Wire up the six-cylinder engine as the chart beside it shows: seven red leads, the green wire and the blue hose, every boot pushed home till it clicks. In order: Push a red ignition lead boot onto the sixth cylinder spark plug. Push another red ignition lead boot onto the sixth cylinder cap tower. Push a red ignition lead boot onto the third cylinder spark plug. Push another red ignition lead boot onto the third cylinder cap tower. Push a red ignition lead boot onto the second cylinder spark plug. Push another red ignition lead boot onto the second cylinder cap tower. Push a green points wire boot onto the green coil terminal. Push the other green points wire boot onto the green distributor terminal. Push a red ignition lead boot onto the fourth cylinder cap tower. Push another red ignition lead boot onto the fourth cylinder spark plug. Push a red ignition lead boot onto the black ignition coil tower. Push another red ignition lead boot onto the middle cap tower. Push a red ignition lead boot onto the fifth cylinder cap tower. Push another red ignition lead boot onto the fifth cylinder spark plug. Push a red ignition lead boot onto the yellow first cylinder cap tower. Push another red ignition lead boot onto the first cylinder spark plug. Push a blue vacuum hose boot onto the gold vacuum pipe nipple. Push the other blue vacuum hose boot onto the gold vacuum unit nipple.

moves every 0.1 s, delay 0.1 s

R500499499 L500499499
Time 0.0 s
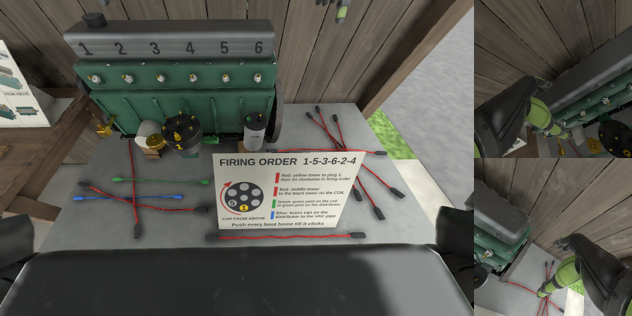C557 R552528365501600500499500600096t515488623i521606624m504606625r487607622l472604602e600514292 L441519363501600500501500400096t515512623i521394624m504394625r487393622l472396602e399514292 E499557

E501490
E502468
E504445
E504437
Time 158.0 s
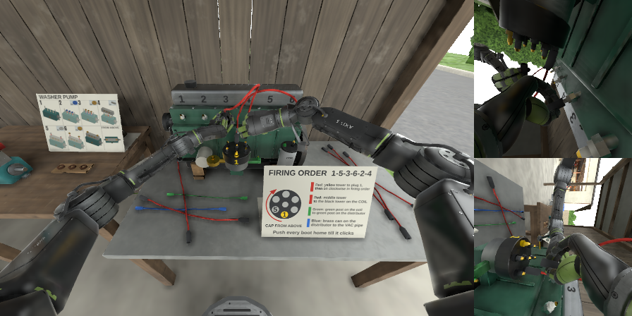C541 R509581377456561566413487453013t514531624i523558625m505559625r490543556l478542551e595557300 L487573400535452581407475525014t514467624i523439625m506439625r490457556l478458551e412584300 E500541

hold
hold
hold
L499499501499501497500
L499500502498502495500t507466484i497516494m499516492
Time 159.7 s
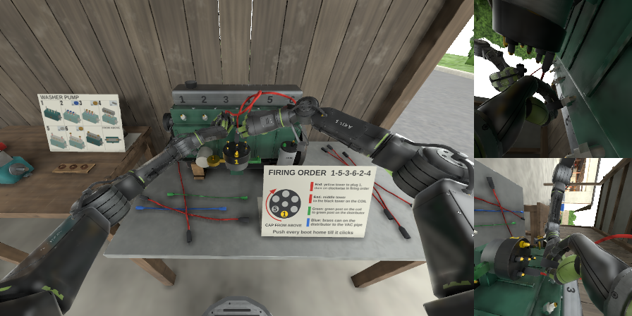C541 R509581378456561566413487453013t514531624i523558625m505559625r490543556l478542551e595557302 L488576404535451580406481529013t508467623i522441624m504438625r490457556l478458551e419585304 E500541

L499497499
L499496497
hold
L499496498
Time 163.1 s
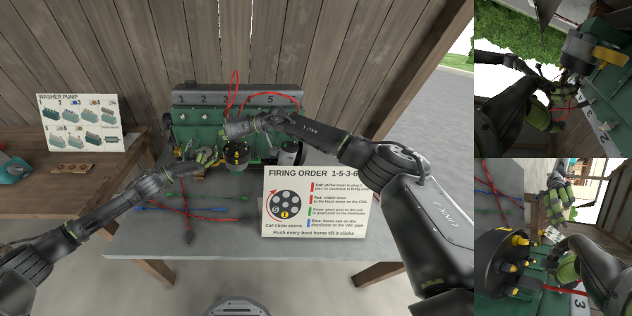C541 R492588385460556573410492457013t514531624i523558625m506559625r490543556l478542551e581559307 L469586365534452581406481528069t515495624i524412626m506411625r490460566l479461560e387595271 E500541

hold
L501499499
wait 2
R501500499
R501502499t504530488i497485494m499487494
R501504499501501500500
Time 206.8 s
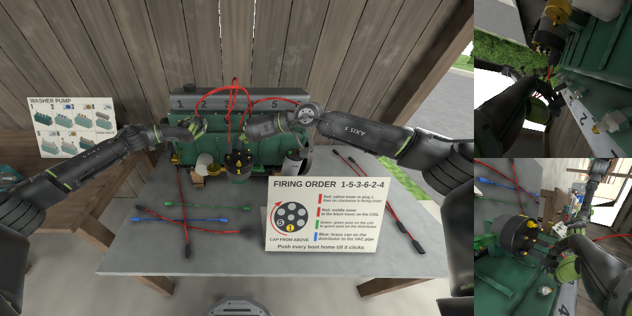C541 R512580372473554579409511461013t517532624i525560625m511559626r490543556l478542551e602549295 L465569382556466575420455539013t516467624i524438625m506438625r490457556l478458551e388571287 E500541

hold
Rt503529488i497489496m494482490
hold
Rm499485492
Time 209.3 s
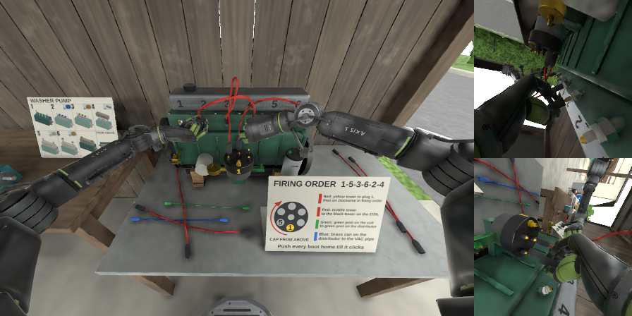C541 R512580372473554580409512461011t519533624i525562626m505557626r490543556l478542551e602549295 L466571385556464574419457541013t515467624i524439625m506438625r490457556l478458551e391573289 E500541

hold
hold
L500498498
L500496496
hold
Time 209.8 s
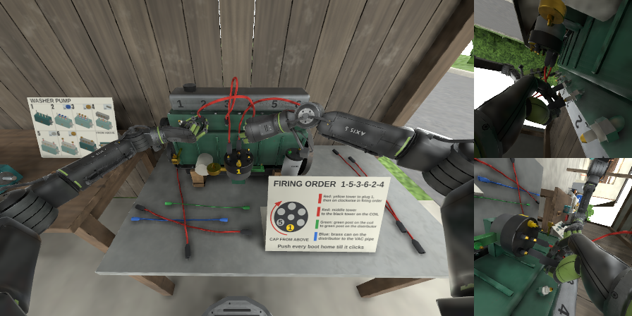C541 R512580372473554580409512461011t519533624i525562626m505557626r490543556l478542551e602549295 L466571385556464574419457540013t515467624i524439625m506438625r490457556l478458551e391573289 E500541

L501497497
hold
hold
L501498499
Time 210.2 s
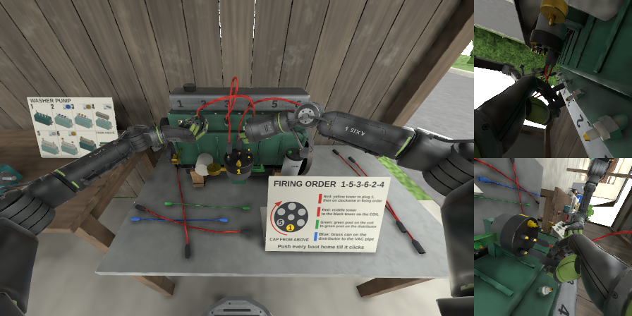C541 R512580372473554580409512461011t519533624i525562626m505557626r490543556l478542551e602549295 L466570384556464574419457540013t515467624i524439625m506438625r490457556l478458551e390572289 E500541

L501498499499500500500
L502497499497500500500
L502498500
L502500501
L501502502
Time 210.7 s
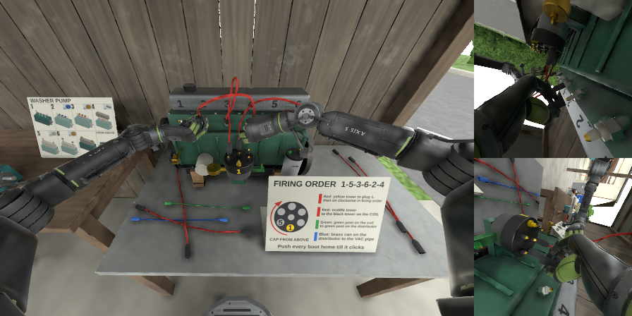C541 R512580372473554580409512461011t519533624i525562626m505557626r490543556l478542551e602549295 L466570385556466575419458541013t515467624i524439625m506438625r490457556l478458551e390571289 E500541

L500502502
L500502502
L500503502
L500499499
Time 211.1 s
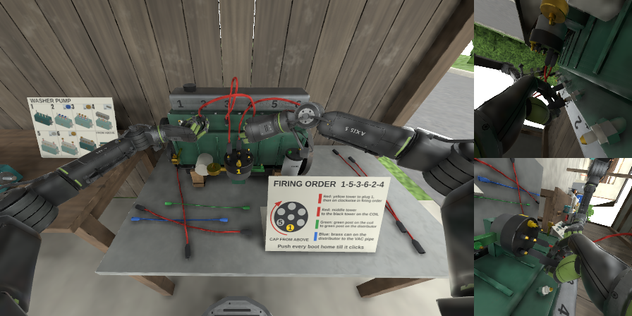C541 R512580372473554580409512461011t519533624i525562626m505557626r490543556l478542551e602549296 L466571386556466575419458542013t515467624i524439625m506438625r490457556l478458551e391572290 E500541

hold
hold
hold
hold
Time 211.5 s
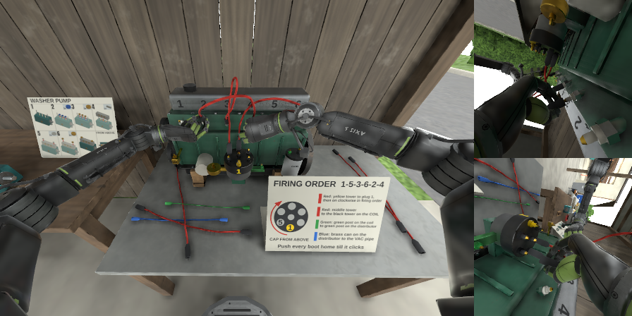C541 R512580372473554580409512461011t519533624i525562626m505557626r490543556l478542551e602549296 L466571386556466575419458542013t515467624i524439625m506438625r490457556l478458551e391572290 E500541

hold
L500497497
L500496496
L501496496
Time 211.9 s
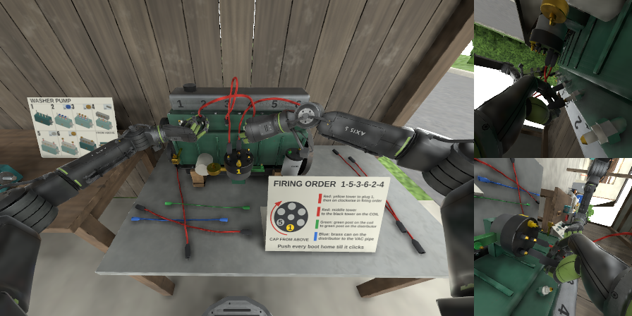C541 R512580372473554580409512461011t519533624i525562626m505557626r490543556l478542551e602549295 L466571385556466575419458541013t515467624i524439625m506438625r490457556l478458551e391572289 E500541

hold
hold
hold
L499499498
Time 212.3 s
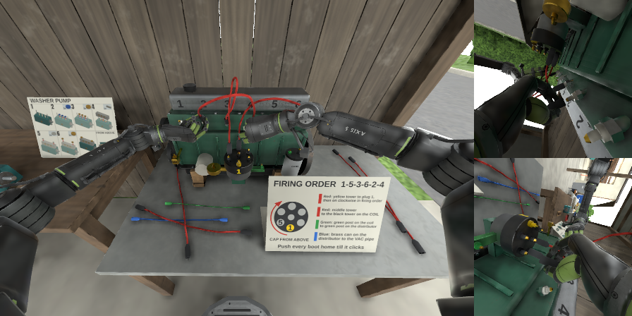C541 R512580372473554580409512461011t519533624i525562626m505557626r490543556l478542551e602549295 L466570385556466575419458541013t515467624i524439625m506438625r490457556l478458551e390572289 E500541

L498500498500500499500
L497500497500501498500
L497500497500501497500
L497500499
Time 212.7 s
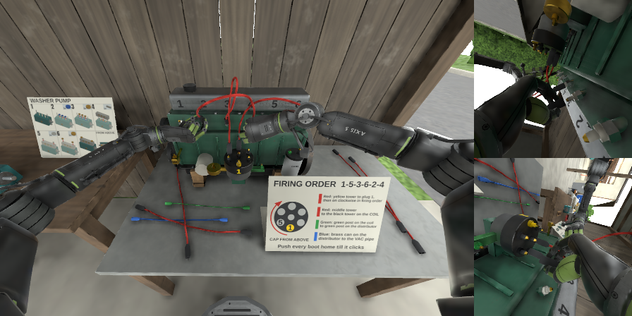C541 R512580372473554580409512461011t519533624i525562626m505557626r490543556l478542551e602549295 L465570384556465575419460542013t515467624i524439625m506438625r490457556l478458551e390572288 E500541

L499502501
L501502502
L501502502
L501501501
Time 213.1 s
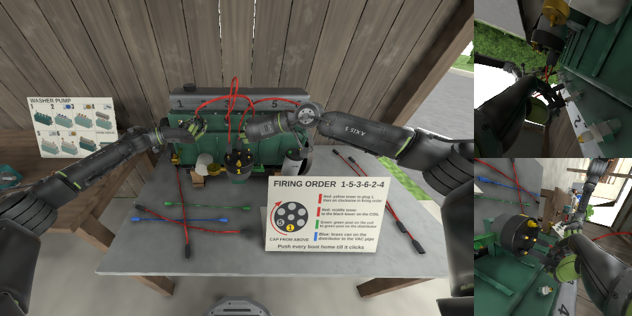C541 R512580372473554580409512461011t519533624i525562626m505557626r490543556l478542551e602549295 L465571385556464575418461542013t515467624i524439625m506438625r490457556l478458551e391574289 E500541

L500502501
L500502502
L500502502
L500502502
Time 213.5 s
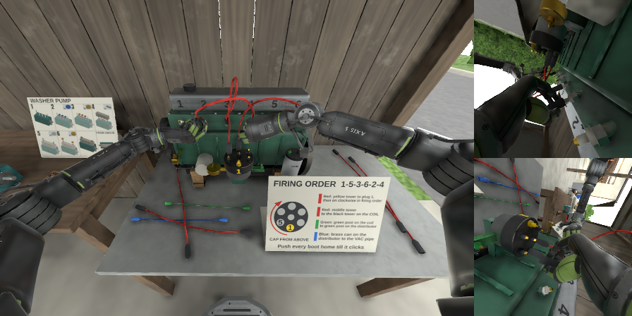C541 R512580372473554580409512461011t519533624i525562626m505557626r490543556l478542551e602549295 L465573386556464575418461543013t515467624i524439625m506438625r490457556l478458551e392574290 E500541

L500503503
L500499499
hold
hold
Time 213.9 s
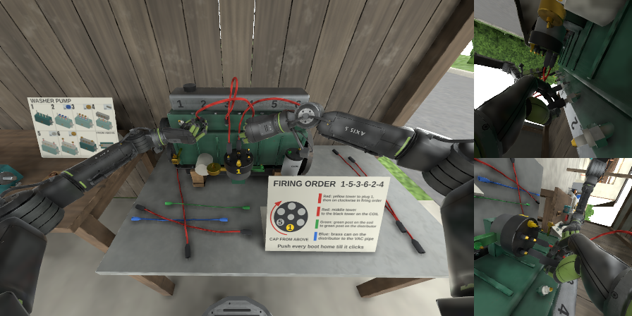C541 R512580372473554580409512461011t519533624i525562626m505557626r490543556l478542551e602549296 L465573387556464575418461542013t515467624i524439625m506438625r490457556l478458551e392575290 E500541

L500498498
hold
hold
L500498499496500499500t505469487i498516494m499516492
L501498500493500499500t505466485i497517493m499518491
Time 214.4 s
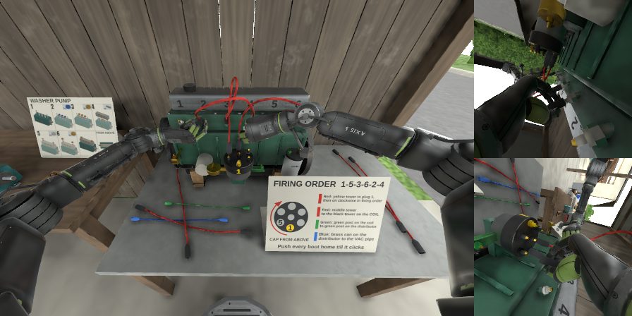C541 R512580372473554580409512461011t519533624i525562626m505557626r490543556l478542551e602549295 L465573386556464575418461542013t515467624i524439625m506438625r490457556l478458551e392574290 E500541

L501500502t505466484
L501503503498499500500t505465484
L501505504
L501506505
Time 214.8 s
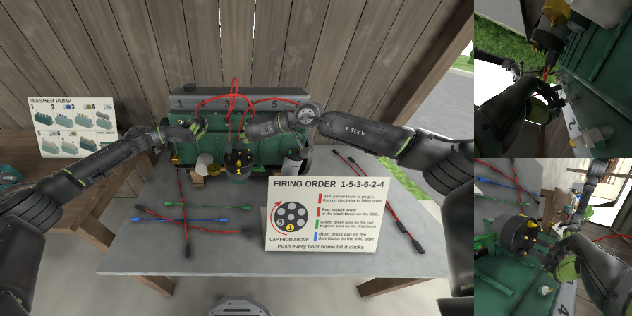C541 R512580372473554580409512461011t519533624i525562626m505557626r490543556l478542551e602549296 L465573388555468577418465545013t515467624i523439625m505439625r490457556l478458551e392573291 E500541

L501506506
L500507508
L500509509t509465484
L499510510
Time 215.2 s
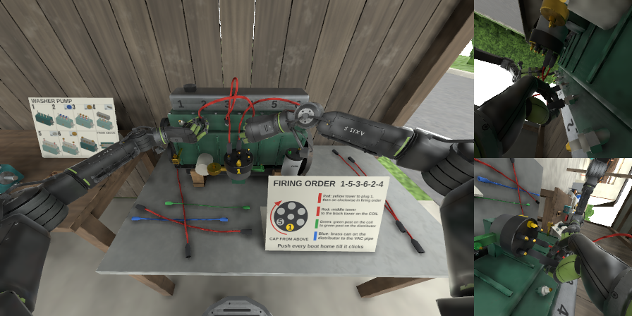C541 R512580373473554580409512461011t519533624i525562626m505557626r490543556l478542551e602550297 L466574389556468577418465545013t512467624i522440624m505438625r490457556l478458551e394574293 E500541

hold
L499506507t508464482i499515494m500517492
L499503504499499501500
L499499500
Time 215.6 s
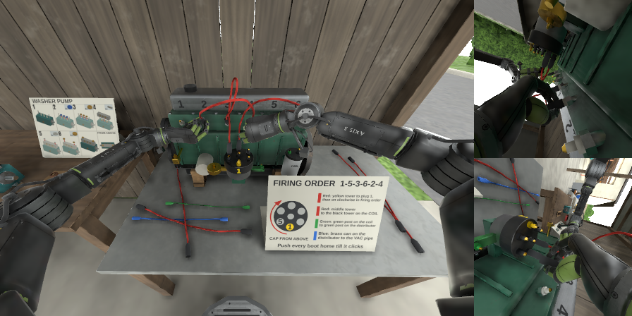C541 R512580373473554580409512461011t519533624i525562626m505557626r490543556l478542551e602550297 L465575390556468577418465545013t511466624i522440624m505438625r490457556l478458551e395575294 E500541

L500497498
L500496497
L500496497
hold
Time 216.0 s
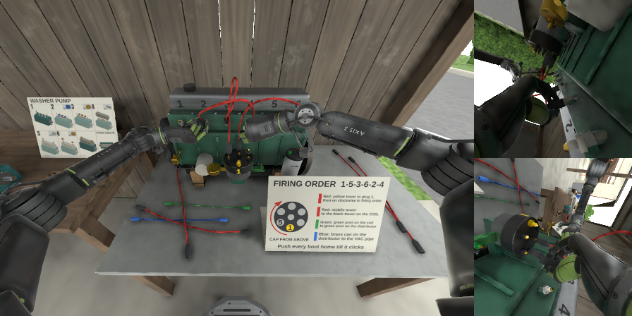C541 R512580373473554580409512461011t519533624i525562626m505557626r490543556l478542551e602550296 L465575388555469577418465545013t512466624i524439625m505437625r490457556l478458551e393574291 E500541

hold
hold
L500497497t504472489i498512496m500514494
Lt501490497i499504499m500505498
L499498496t500501500i500499500m500499500
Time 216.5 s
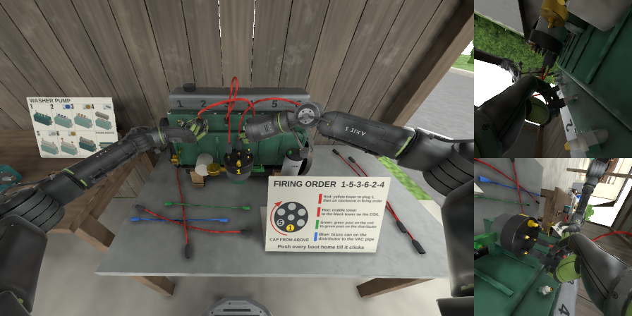C541 R512580372473554580409512461011t519533624i525562626m505557626r490543556l478542551e602549295 L465574388555469577418464545013t513466624i524439625m505437625r490457556l478458551e393573290 E500541

L498498494t500503500i500497500m500497500
L493502487t499505500i500496500m500496500
L487507479t500519499i500483500m500484499r500500503l500501504
L480512471t501526500i500474500m500475500r500501503l500501503
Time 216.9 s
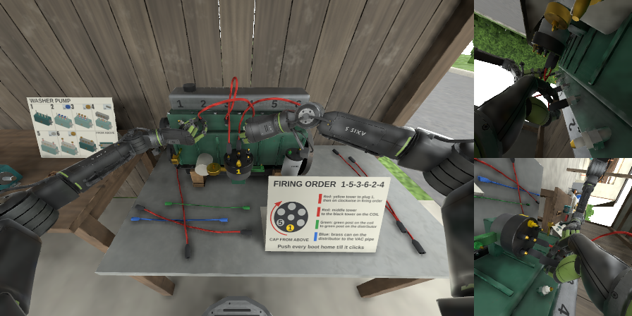C541 R512580372473554580409512461011t519533624i525562626m505557626r490543556l478542551e602549295 L463575384555469577418464544023t513471624i524434625m505433625r490457556l478458551e391574289 E500541

L476513465t502521500i500481500m501482500r500502507l501502505
R500501498 L475513463r500501504l500500503
R501503497499499502500 L478512464500500499500t501503500l500500503
R505508496496495504500 L489505471r500500502l500500503
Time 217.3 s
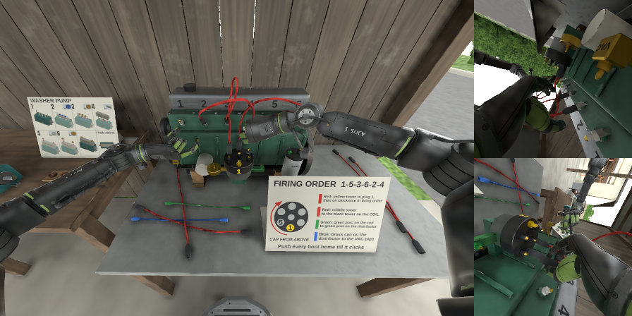C541 R512581372473554579409511461011t519533624i525562626m505557626r490543556l478542551e602549295 L453581370555469578418465544068t515495624i524412625m506412625r490459562l478460556e381576276 E500541

R508513496494491506500 L499498480l500500502
R507514501494491507500 L503496487500501500500r500500502
R504512505495492506500 L501497491r500500502l501500501
R500511505497494504500 L499498494
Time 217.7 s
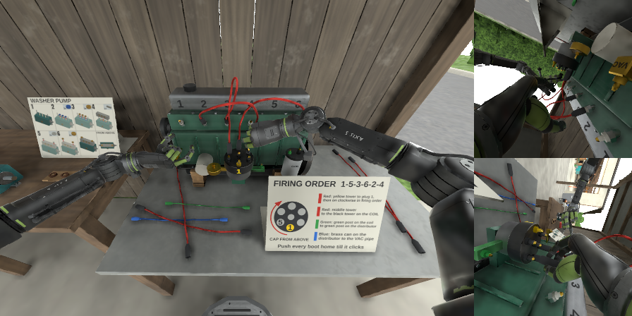C541 R514586372459557571413500450011t519533624i525562626m505557626r490543556l478542551e602559295 L451581362555469577418465545068t515495624i524412625m506412625r490459564l478460558e375575268 E500541

R498510503498496502500 L499498497501500501500
R498506501 Lr500501501l500501501
L501498498500500500500
R501500499
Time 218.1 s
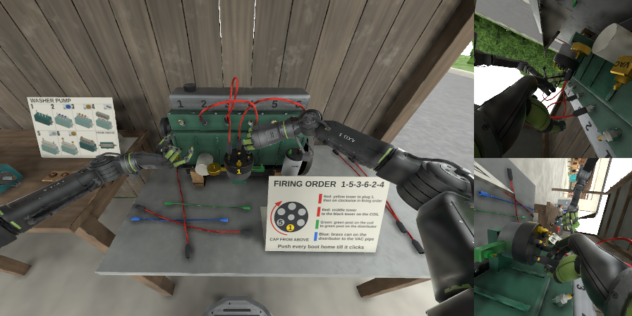C541 R513590373454558567416496446011t519533624i525562626m504557626r490543556l478542551e600563297 L451581361555469577418464544068t515495624i524412625m506412625r490460566l479461560e375574266 E500541

L501499499
hold
hold
hold
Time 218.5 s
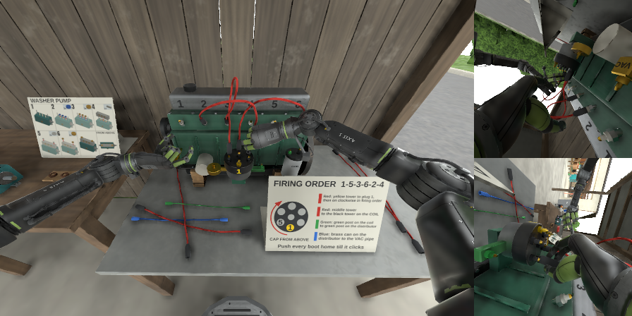C541 R513590373454558568416496446011t519533624i525562626m504557626r490543556l478542551e600563297 L451581361555469577418465545068t515495624i524412625m506412625r490460566l479461560e375574267 E500541

L501500499
hold
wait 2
R501501499
R501503499499500499500
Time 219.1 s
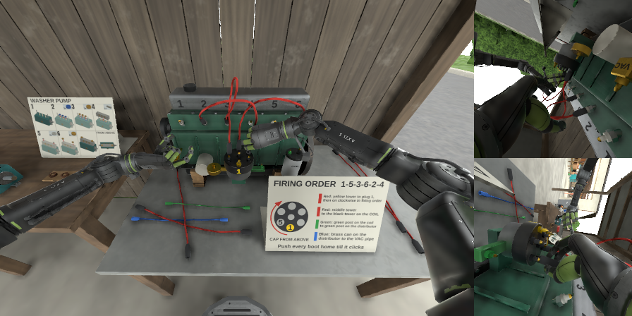C541 R513590373454558568416496446011t519533624i525562626m504557626r490543556l478542551e600563297 L451581362555469577418465545068t515495624i524412625m506412625r490460566l479461560e375574267 E500541

R502505499498500498500
R501499499500500500500
R501499500500500500500t502528488m501485491
R501499500
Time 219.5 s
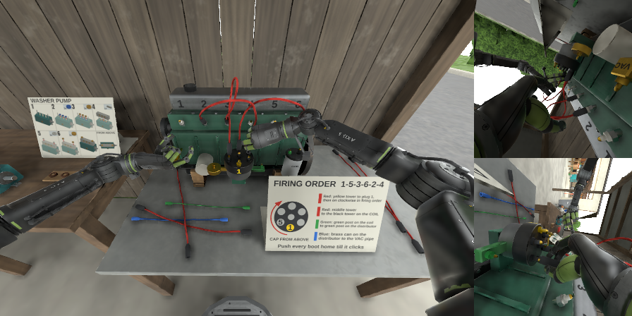C541 R513590373455559567416497446011t518534624i525562626m504557626r490543556l478542551e600563297 L451581362555469577418465545068t515495624i524412625m506412625r490460566l479461560e375575267 E500541

hold
hold
hold
hold
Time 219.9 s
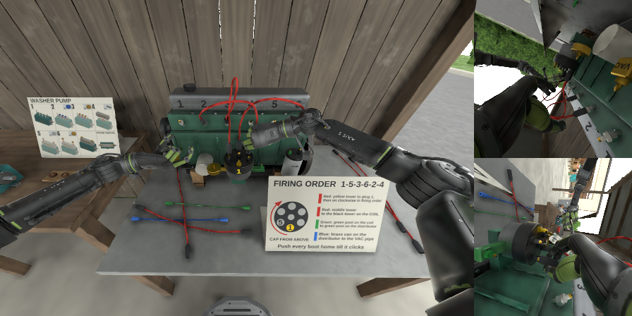C541 R513590373455559567416496446011t520533624i525562626m507557625r490543556l478542551e599563297 L451581362555469577418465545068t515495624i524412625m506412625r490460566l479461560e375574267 E500541

R502501499498500499500
R503503499495500497500
R502505499495500497500
R502507498
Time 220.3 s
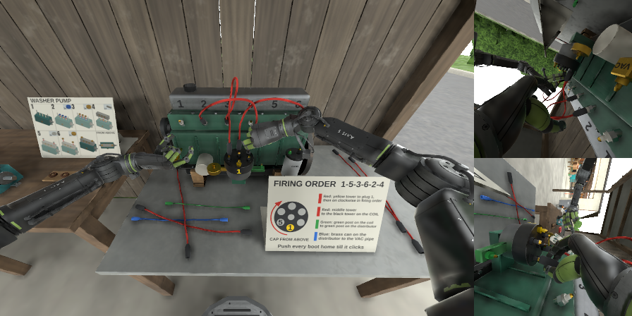C541 R514590373456563565416496446011t520533624i525562626m507557625r490543556l478542551e599562298 L451581362555469577418465545068t515495624i524412625m506412625r490460566l479461560e375574267 E500541

R501499499500500500500
R502499499
R502499499
R501498498500500500500
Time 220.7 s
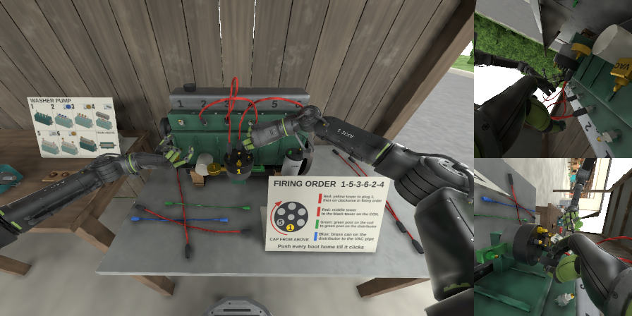C541 R514590373456563564416496446011t520533624i525562626m507557625r490543556l478542551e598561298 L451581362555469577418465545068t515495624i524412625m506412625r490460566l479461560e375574266 E500541

hold
R501498499
Rt498527489i496484495m498487494r500500499
R501497499499500500500t497521492i497487496m499490495
